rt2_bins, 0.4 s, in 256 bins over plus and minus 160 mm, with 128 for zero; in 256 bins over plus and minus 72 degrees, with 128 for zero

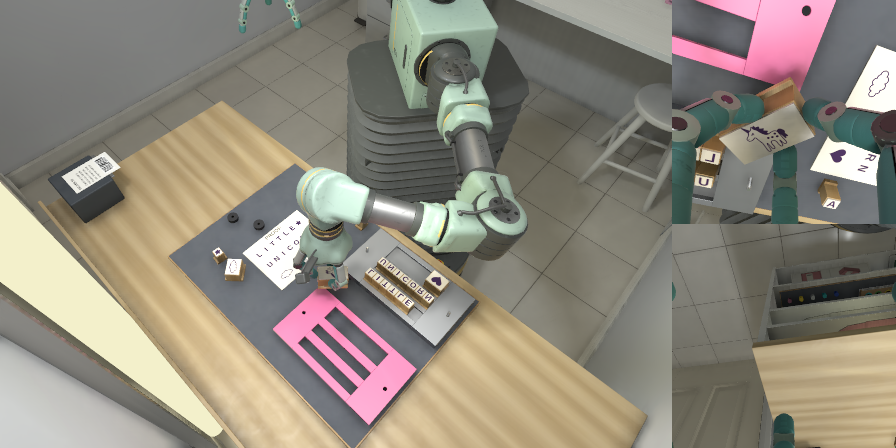R 423 -158 236, 0 0 -100, 0 100 0, 142, tips 0 -82 147, 71 41 147, -71 41 147. L 357 540 97, 4 4 -100, 100 -5 3, 32, tips 0 23 145, 21 -11 146, -22 -12 147. Base. Camera 383 967 882, -6 -57 -82, -99 13 -1

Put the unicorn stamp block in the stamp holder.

0 128 128 128 128 128 128 0 128 128 128 128 128 128 128 128 128 48 114 127 132 129 84 224 128 128 128 128 128 128 128 128 128 128 128 128
